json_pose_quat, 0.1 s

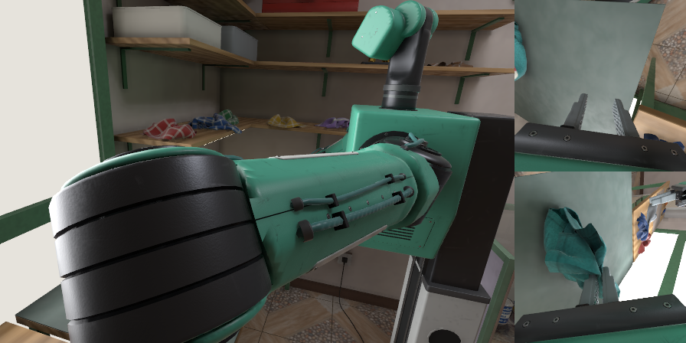R 495 -136 946, 29 73 -62, 3 64 77, 7. L 495 278 907, 15 -42 -89, 5 91 -42, 41. Base. Camera 178 726 1387, 25 -93 -28, -96 -28 5
{"right": {"position": [0.495, -0.136, 0.946], "rotation": [0.126, 0.074, 0.896, 0.419], "gripper": 0.007}, "left": {"position": [0.495, 0.278, 0.907], "rotation": [0.078, 0.007, 0.973, -0.216], "gripper": 0.041}, "base": [0.000, 0.000, 0.000]}

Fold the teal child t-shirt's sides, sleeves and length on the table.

{"right": {"position": [0.495, -0.156, 0.936], "rotation": [0.127, 0.074, 0.892, 0.427]}}
